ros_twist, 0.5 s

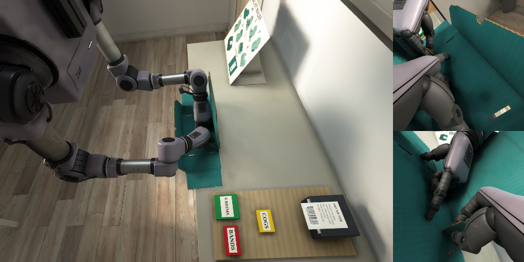R 408 -73 830, 47 2 -88, 58 75 32, 0, tips 12 32 122, 20 43 123, 5 45 63, -12 43 56, -28 40 51. L 378 55 793, 0 11 -99, -1 99 11, 96, tips 15 33 112, 31 -145 95, 5 -44 74, -11 -40 66, -27 -37 60. Base. Camera 389 -488 1559, -3 55 -83, 100 -6 -8

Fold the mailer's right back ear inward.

right_twist: {linear: {x: -0.002, y: 0.000, z: -0.008}, angular: {x: 0.00, y: 0.00, z: 0.00}}
right_gripper: {position: 0.000}
right_thumb: {thumb_x: -0.008, thumb_y: 0.004, thumb_z: 0.000}
right_index: {index_x: 0.000, index_y: 0.005, index_z: 0.008}
right_middle: {middle_x: 0.000, middle_y: 0.000, middle_z: 0.000}
right_ring: {ring_x: 0.000, ring_y: 0.000, ring_z: 0.000}
right_little: {little_x: 0.000, little_y: 0.000, little_z: 0.000}
left_twist: {linear: {x: 0.000, y: 0.001, z: 0.001}, angular: {x: 0.00, y: 0.00, z: 0.00}}
left_gripper: {position: 0.096}
left_thumb: {thumb_x: 0.001, thumb_y: -0.014, thumb_z: 0.007}
left_index: {index_x: -0.001, index_y: 0.004, index_z: 0.004}
left_middle: {middle_x: 0.000, middle_y: 0.000, middle_z: 0.000}
left_ring: {ring_x: 0.000, ring_y: 0.000, ring_z: 0.000}
left_little: {little_x: 0.000, little_y: 0.000, little_z: 0.000}
cmd_vel: {linear: {x: 0.000, y: 0.000}, angular: {z: 0.000}}
